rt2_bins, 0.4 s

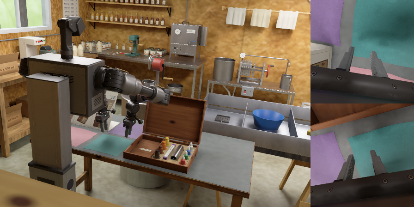R 460 -183 56, 0 13 -99, -100 3 0, 37. L 466 0 56, 0 -14 -99, -100 4 0, 38. Base. Camera -1246 -895 924, 90 28 -32, 31 -95 6

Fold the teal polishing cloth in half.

0 128 128 112 123 129 128 168 129 128 112 133 128 130 169 128 128 128
